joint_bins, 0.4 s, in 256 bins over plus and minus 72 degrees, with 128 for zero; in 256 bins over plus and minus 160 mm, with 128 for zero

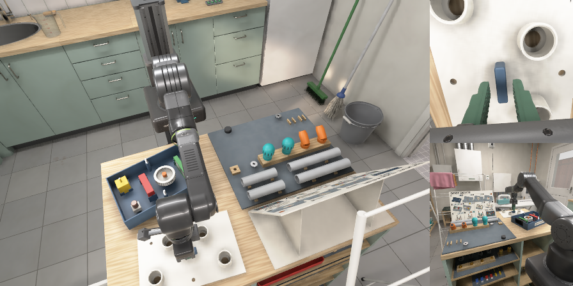R joints 5 71 27 0 82 -90, 795 -132 49, 0 0 -100, -100 9 0, 28. Torso joints 467. Base. Camera 1084 -108 800, -64 19 -74, 33 94 -5

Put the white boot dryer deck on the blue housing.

128 129 129 128 126 128 64 128 128 128 128
